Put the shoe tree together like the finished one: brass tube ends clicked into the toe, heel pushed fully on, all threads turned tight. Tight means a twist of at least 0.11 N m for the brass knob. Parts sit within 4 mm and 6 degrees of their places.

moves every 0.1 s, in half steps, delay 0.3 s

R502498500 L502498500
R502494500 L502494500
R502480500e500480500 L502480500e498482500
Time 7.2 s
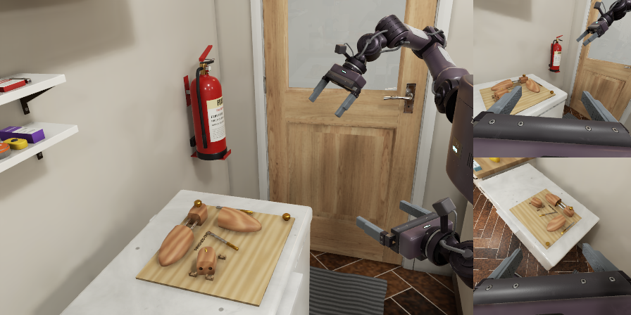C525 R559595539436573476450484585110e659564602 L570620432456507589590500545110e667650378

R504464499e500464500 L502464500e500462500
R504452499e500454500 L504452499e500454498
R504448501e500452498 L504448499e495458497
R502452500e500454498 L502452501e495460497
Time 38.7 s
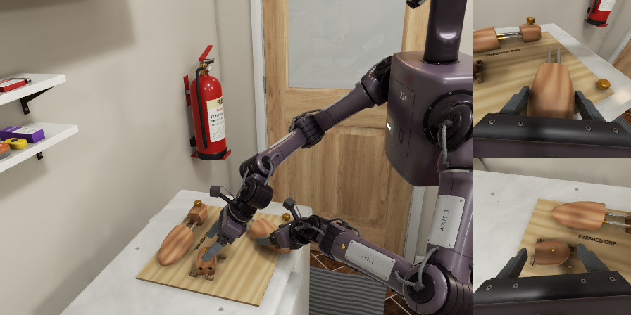C525 R468670472434575502503500600092e548616546 L513680500444550566576500565084e583632385

R492524502
R494524501
R496518501
R498510500499500502500
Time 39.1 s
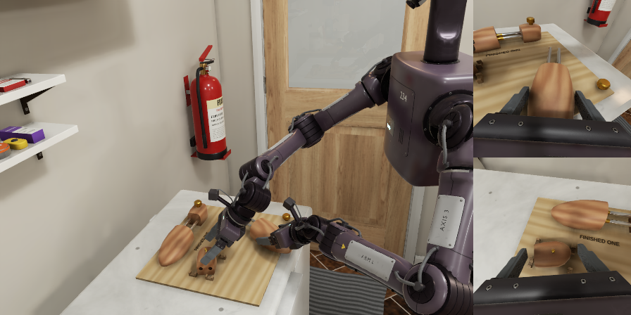C525 R467673472434575502503500600092e548615545 L513680500444550566576500565084e583632385

hold
hold
hold
R502498501500500500460
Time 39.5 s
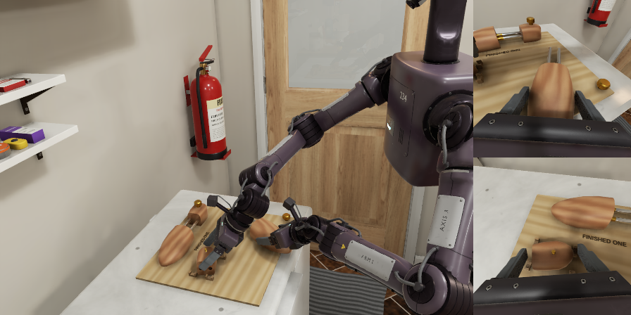C525 R466676472434575501503500600092e547615545 L513680500444550566576500565084e583632385

R502498501500500500460
R502498501500500500460
hold
R502498501500500500460
R502498501500500500490
R502494501500500500490
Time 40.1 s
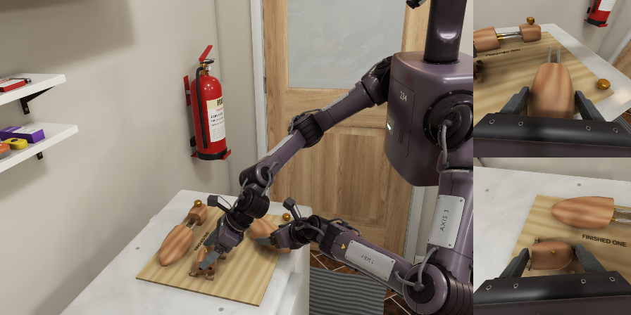C525 R466676472434575501503500600078e547615545 L513680500444550566576500565084e583632385

R503476503500500500490
R502456510500496500500
R508454537500486500500
R512462569500474500500
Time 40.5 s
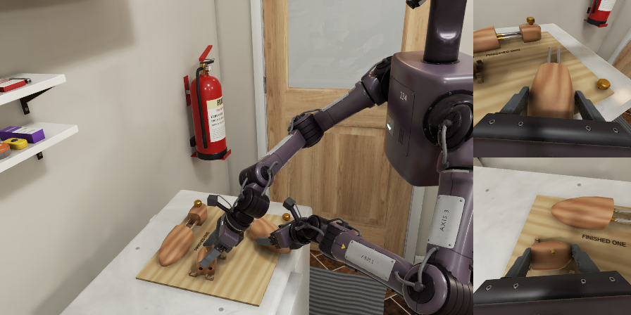C525 R466675472434575501503500600072e547615545 L513680500444550566576500565084e583632385

R510474588500468500500
R510482595500468500500
R512490594500470498500
R512494594500470498500
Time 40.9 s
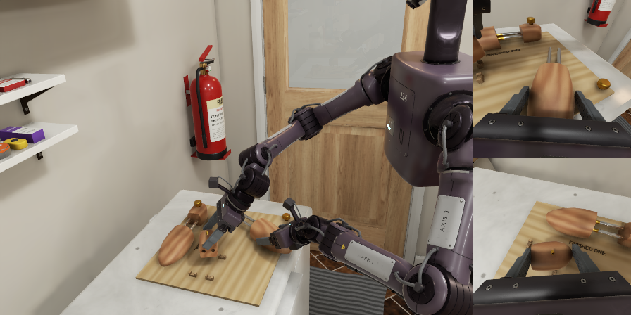C525 R467666485434575490486500599072e550612563 L513680500444550566576500565084e583632385

R512496594500472500500
R512498594500472500500
R512502594500474500500
R512506594500474500500
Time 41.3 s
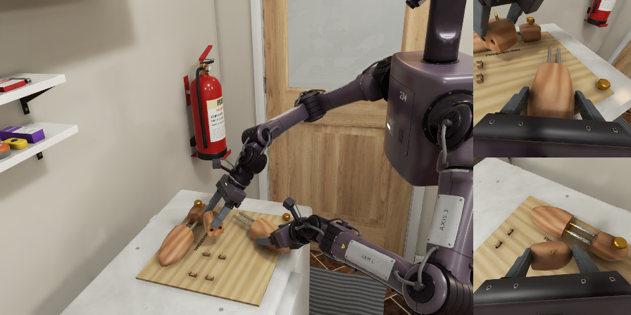C525 R470664506439575476463500593072e559605584 L513680500444550565576500565084e583632385

R516512593500474500500
R519518588500476500500
R522530571500480500500
R526538551500484500500
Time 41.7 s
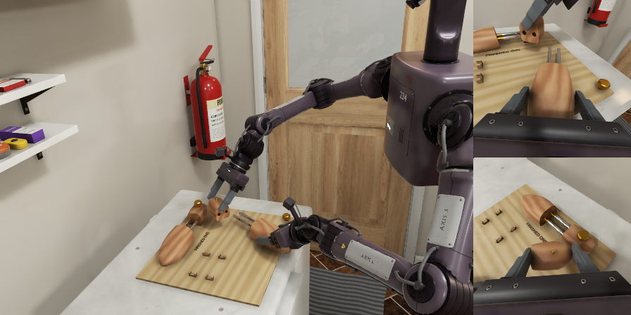C525 R472666525444575465447500585072e568600594 L513680500444550565576500565084e583632385

R522534523500490502500
R513522501500496502500
R509512494
hold
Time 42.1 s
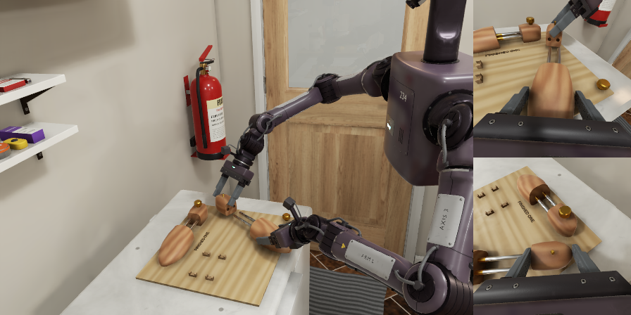C525 R476673540450575457435500576072e576598600 L513680500444550565576500565084e583632385

hold
hold
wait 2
R501496496
hold
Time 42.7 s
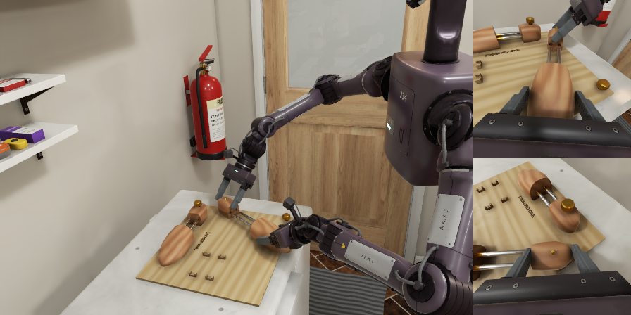C525 R478675539450575457435500576072e577599601 L513680500444550566576500565084e583632385

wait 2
R506502492
R512504489500502498500
R513502486
R514498488
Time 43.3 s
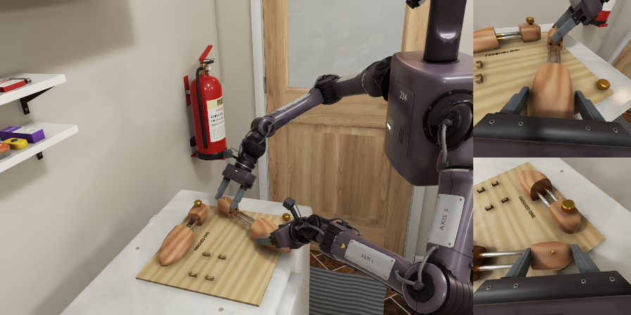C525 R478676538450575457435500576072e576599600 L513680500444550566576500565084e583632385

R512500489
R512500489
R513498486
R513498486
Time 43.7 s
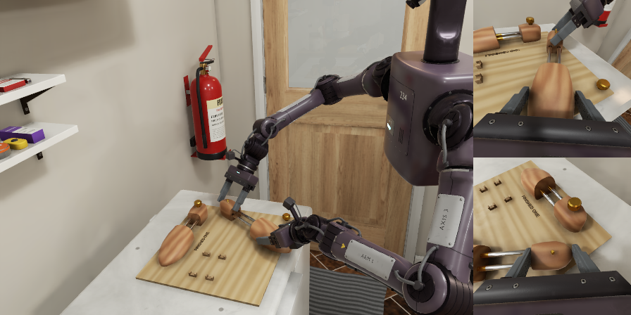C525 R480676536450575457436501576072e577599601 L513680500444550566576500565084e583632385

R514498484
R516498481
R516498481
R516498481
